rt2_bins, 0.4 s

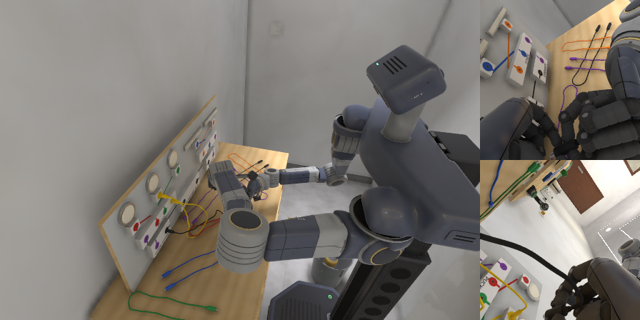R 491 -48 204, 92 31 23, -32 95 0, 0, tips 18 35 106, 21 57 109, 7 44 65, -10 41 57, -22 41 52. L 501 -48 190, 4 1 -100, -33 95 0, 4, tips 18 -33 106, 19 -59 108, 7 -45 63, -10 -43 56, -22 -41 51. Base. Camera 302 626 878, 16 -79 -59, -98 -21 2

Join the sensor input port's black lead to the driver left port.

0 128 128 128 128 128 128 255 128 129 128 128 128 128 128 129 127 127 129 127 128 129 127 132 130 143 128 128 128 213 127 132 128 126 121 128 128 130 134 128 130 133 128 130 132 128 128 128
